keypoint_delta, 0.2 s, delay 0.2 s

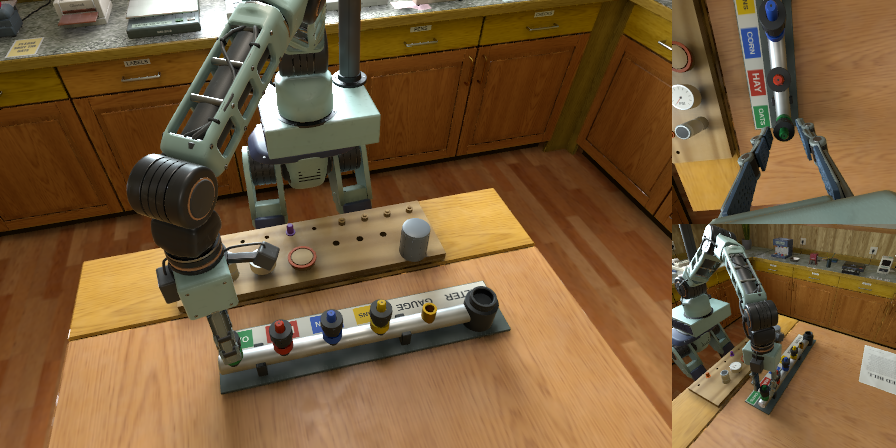R -172 584 352, 0 100 0, 39 0 -92, 43. Base. Camera 694, -1 71 70, 100 2 0

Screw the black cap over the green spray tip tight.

R500500500504501481497501520
